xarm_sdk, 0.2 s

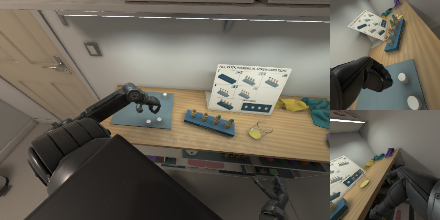R 411 -271 919, 77 54 -34, 57 -82 0, 81, tips 13 -10 103, 18 89 104, 4 90 105, -11 90 102, -24 88 86. L 397 324 954, 0 1 -100, -87 49 1, 5, tips 13 -30 105, 20 -46 105, 5 -49 106, -8 -35 49, -18 -35 44. Base. Head 36 52. Camera 112 45 1473, 50 36 -79, 59 -81 0
right.set_servo_cartesian([410.8, -271.3, 919.3, -179.2, -70.2, 34.0])
right.set_gripper_position(850)
right.move_thumb(12.6, -10.2, 102.9)
right.move_index(17.8, 89.0, 104.3)
right.move_middle(3.7, 89.6, 105.3)
right.move_ring(-11.1, 89.8, 102.1)
right.move_little(-23.6, 87.7, 85.8)
left.set_servo_cartesian([397.5, 324.2, 954.1, 179.6, 0.2, -119.4])
left.set_gripper_position(50)
left.move_thumb(13.2, -30.1, 104.5)
left.move_index(19.9, -45.7, 104.9)
left.move_middle(5.4, -49.0, 105.7)
left.move_ring(-8.2, -35.3, 48.9)
left.move_little(-18.3, -34.6, 44.3)
base.move(0.0, 0.0, 0.0)
head.move(35.9, 52.2)

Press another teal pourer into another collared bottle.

right.move_middle(3.7, 89.8, 105.3)
right.move_little(-23.6, 87.8, 85.9)
left.set_servo_cartesian([422.1, 259.2, 965.6, 180.1, 0.0, -132.4])
left.set_gripper_position(0)
left.move_thumb(13.1, -38.4, 101.9)
left.move_index(19.8, -43.4, 104.4)
left.move_middle(4.6, -43.1, 102.6)
left.move_ring(-8.2, -35.4, 48.7)
left.move_little(-18.1, -34.6, 44.2)
base.move(-0.1, 0.0, 0.0)
